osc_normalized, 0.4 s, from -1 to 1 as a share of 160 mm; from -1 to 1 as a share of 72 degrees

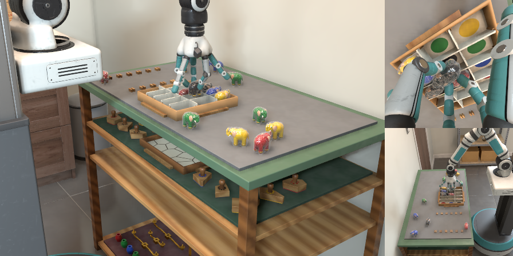R 507 -6 88, 1 0 -100, -10 99 0, 31, tips 0 -23 147, 108 -36 134, 13 19 147, -14 19 147, -104 -34 137. Base. Camera -309 -1164 522, 53 76 -38, 82 -57 0

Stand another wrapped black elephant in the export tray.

[-0.010, -0.002, -0.138, -0.005, 0.000, 0.004, 0.80, 0.000, 0.000, 0.000, 0.000, 0.000, 0.000, 0.000, 0.000, 0.000, 0.000, 0.000, 0.000, 0.000, 0.000, 0.000, 0.000, 0.000, 0.000]
